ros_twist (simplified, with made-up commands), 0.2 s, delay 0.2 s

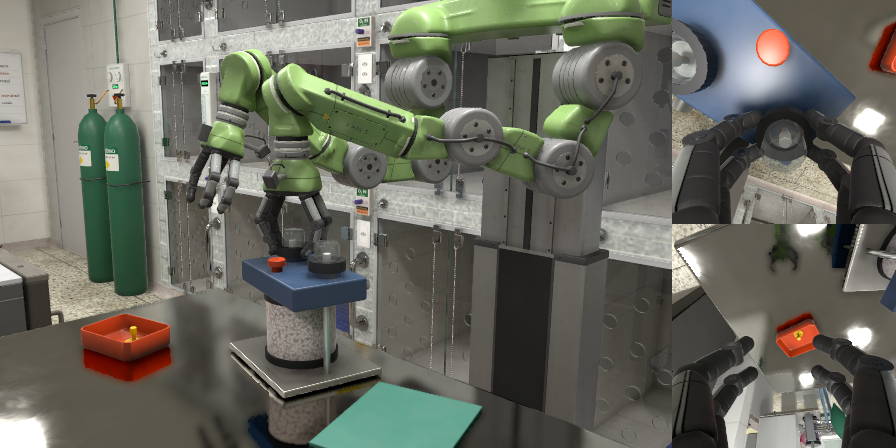R 551 -316 1139, 33 -8 -94, 24 97 0, 59, tips 18 -38 147, 18 37 147, -18 38 147, -18 -37 147. L 517 -100 1081, 0 0 -100, 41 -91 0, 41, tips 21 28 146, 18 -30 146, -18 -26 146, -18 29 146. Base. Camera 1164 696 1315, -67 -72 -19, -73 68 0

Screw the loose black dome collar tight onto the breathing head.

right_twist: {linear: {x: 0.003, y: 0.002, z: -0.001}, angular: {x: 0.00, y: 0.00, z: 0.00}}
right_gripper: {position: 0.060}
right_thumb: {thumb_x: 0.000, thumb_y: 0.000, thumb_z: 0.000}
right_index: {index_x: 0.000, index_y: 0.000, index_z: 0.000}
right_middle: {middle_x: 0.000, middle_y: 0.000, middle_z: 0.000}
right_ring: {ring_x: 0.000, ring_y: 0.000, ring_z: 0.000}
left_twist: {linear: {x: 0.004, y: 0.002, z: -0.003}, angular: {x: 0.00, y: 0.00, z: -0.11}}
left_gripper: {position: 0.020}
left_thumb: {thumb_x: -0.002, thumb_y: 0.005, thumb_z: 0.001}
left_index: {index_x: 0.000, index_y: -0.005, index_z: 0.002}
left_middle: {middle_x: 0.000, middle_y: 0.000, middle_z: 0.000}
left_ring: {ring_x: 0.000, ring_y: 0.000, ring_z: 0.000}
cmd_vel: {linear: {x: 0.000, y: 0.000}, angular: {z: 0.00}}
